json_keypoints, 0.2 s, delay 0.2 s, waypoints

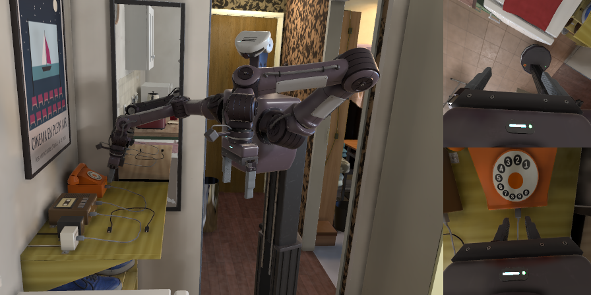R 460 -623 78, 21 -9 -97, -35 -94 1, 34. L 318 355 376, 0 0 -100, 0 -100 0, 110. Base. Camera 797 1174 732, -45 -86 -26, -89 45 5
{"right": {"points": [434.5, -612.1, 195.2, 469.4, -598.0, 78.1, 450.6, -648.4, 78.8]}, "left": {"points": [318.8, 355.1, 496.1, 318.3, 290.1, 376.1, 318.5, 420.1, 376.1]}, "base": [0.0, 0.0, 0.000]}

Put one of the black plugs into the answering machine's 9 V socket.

{"right": {"points": [408.4, -535.9, 213.0, 445.3, -520.5, 96.7, 439.5, -573.8, 100.2]}, "left": {"points": [318.7, 355.2, 496.1, 318.3, 290.1, 376.2, 318.5, 420.1, 376.0]}, "base": [0.0, -0.1, 0.001]}
